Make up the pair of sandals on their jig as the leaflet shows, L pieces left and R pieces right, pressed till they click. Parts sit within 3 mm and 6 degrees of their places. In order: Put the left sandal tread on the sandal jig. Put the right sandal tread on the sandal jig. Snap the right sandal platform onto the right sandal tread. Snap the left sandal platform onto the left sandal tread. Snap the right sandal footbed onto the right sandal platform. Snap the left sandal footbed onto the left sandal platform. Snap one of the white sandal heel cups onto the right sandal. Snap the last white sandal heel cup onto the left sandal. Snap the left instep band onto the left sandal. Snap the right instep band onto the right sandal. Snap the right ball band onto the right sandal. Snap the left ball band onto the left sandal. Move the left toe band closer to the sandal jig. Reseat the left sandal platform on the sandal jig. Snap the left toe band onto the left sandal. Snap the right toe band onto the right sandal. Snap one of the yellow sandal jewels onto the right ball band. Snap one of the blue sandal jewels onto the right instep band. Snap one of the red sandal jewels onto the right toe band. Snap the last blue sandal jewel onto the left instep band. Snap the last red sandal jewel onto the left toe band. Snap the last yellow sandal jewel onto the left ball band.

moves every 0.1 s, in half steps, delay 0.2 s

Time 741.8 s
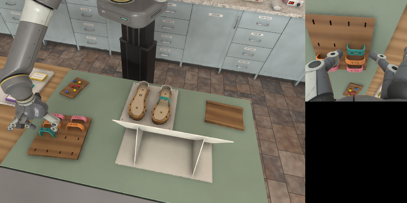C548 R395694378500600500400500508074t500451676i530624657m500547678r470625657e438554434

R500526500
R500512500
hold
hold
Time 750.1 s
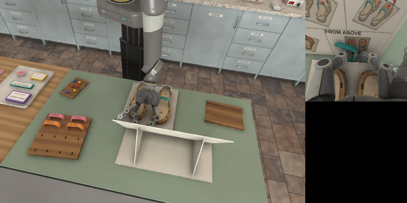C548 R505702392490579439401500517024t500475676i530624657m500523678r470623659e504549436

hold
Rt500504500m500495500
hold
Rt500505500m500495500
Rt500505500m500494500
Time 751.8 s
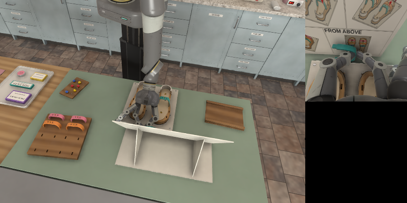C548 R505703392490579439401500517000t500486675i530619661m500508678r470617664e504549436

Ri500493505r500504497
R500498502i500493505m500495498
R500488508
R503480517
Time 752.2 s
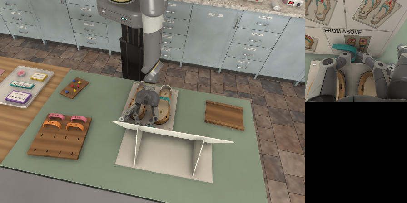C548 R505703392490579439401500517000t500485675i530611667m500509678r470609669e504549436

R499476522502498500500
R495474524504494499500
R483474531513486499500
R471472541521478498500
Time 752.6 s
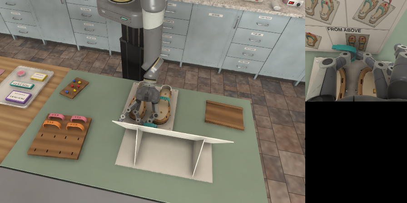C548 R505698396491580440401500515000t500485675i530607670m500509678r470611668e502544438

R462472545527472499500t500504499m500494498
R458476546529468500500t500505498i500497501m500493497r500502499
R457480542530464502500t500506498i500496502m500492497r500500499
R455484540530462504500i500494503m500491496r500498501
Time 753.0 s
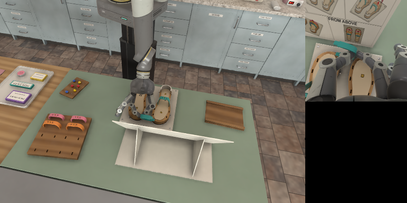C548 R499692405501588453400499498000t500485676i530607670m500508678r470611668e488532440

R456488536529462506500t500507498i500493504m500490496r500496503
R457494532527462508500t500507497i500493504r500492505
R458496526526462512500m500489495r500494504
R458498524524462513500i500497501r500498501
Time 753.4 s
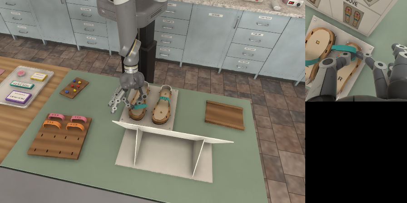C548 R490689414508596473405499469000t500486675i530599674m500508678r470610669e475524443

R461500523521460515500r500498501
R461504521520460514500
R464506517519460516500
R462508517517460518500i500499500r500498501
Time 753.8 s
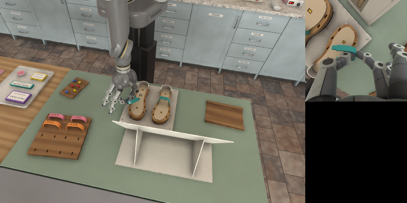C548 R480689420503600492419497442000t500486675i530595676m500508678r470604673e475523444

R464508517514460519500
R464510517512460521500
R464512517510460522500r500498501
R466512515508460522500
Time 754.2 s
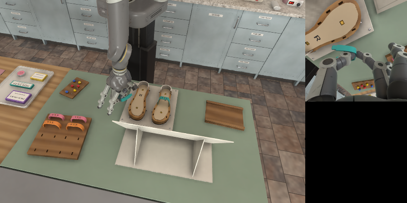C548 R473691424492600502438497421000t500486675i530594676m500508678r470602673e480525443

R466516517506458522500
R464520517505458524500r500498501
R465526519503460523500
R470532516500464520500
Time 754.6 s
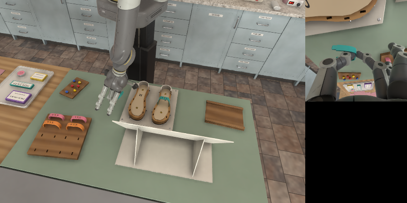C548 R463694428474596503471495405000t500486675i530594676m500508678r470600674e501533443

R480534510499476514500
R489532504498488508500
R493520503499494504500t500506498m500491497r500499500
R500506502t500503499i500502500m500495498
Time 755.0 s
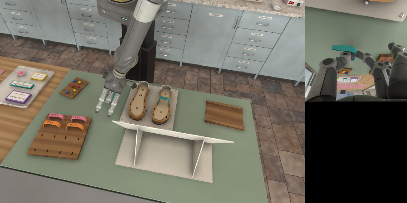C548 R458700431463593497493494400000t500486675i530594676m500508678r470599675e516544445

Ri500505498m500496499r500501499
Rt500503499i500508497r500504497
R500502500i500508496r500506497
R500510500498500502500i500507496m500495498r500506497
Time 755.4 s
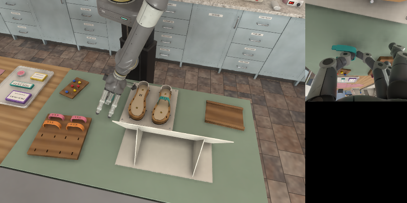C548 R457703431461592496495494400000t500486676i530596676m500509678r470598675e520548445

R500518500
R500518500498500502500i500503498r500503498
R500516500
R500512502
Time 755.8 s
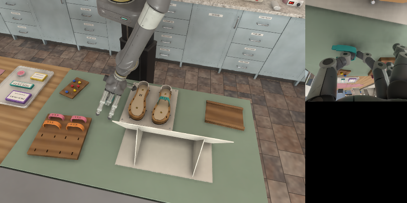C548 R457705431461592495495493400000t500486676i530605671m500509678r470605671e522551445

R500508502
R500504500
Rm500494498r500499500
Rt500504499i500498501m500492497r500497502
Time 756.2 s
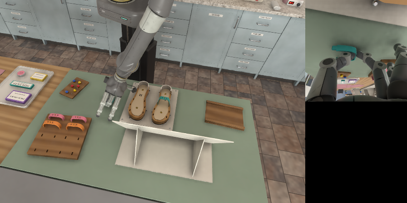C548 R457707431460592495495492400000t500486675i530606670m500509678r470607670e524554445

Rt500505498i500495503m500491496r500494503
Rt500504498m500493497r500496503
Rt500501499i500500501m500498499r500500499
Rt500499500i500504498m500501500r500504498
R500504500t500497500m500502500
